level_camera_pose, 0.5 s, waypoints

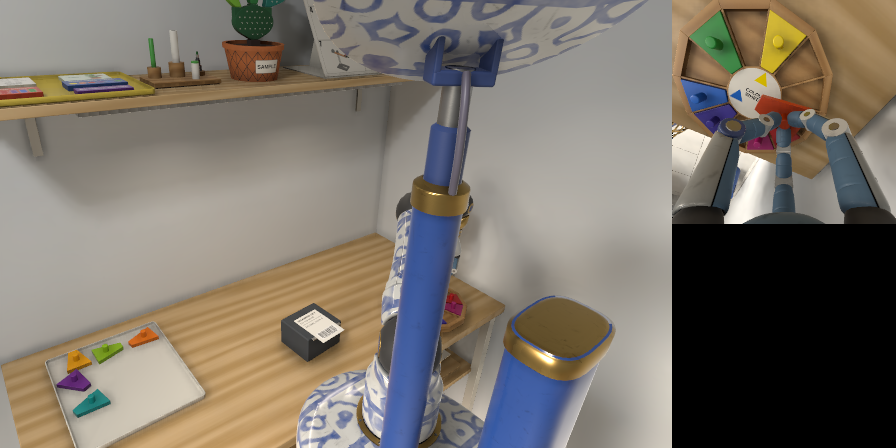R 351 764 1212, -10 99 4, 77 6 63, 8, tips 0 -12 146, 11 7 146, -10 5 146. Base. Camera 856, 2 44 90, 100 -5 0
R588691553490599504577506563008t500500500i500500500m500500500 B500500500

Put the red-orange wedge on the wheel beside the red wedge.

R596699557490599505577504563000t500512494i485492491m516492490
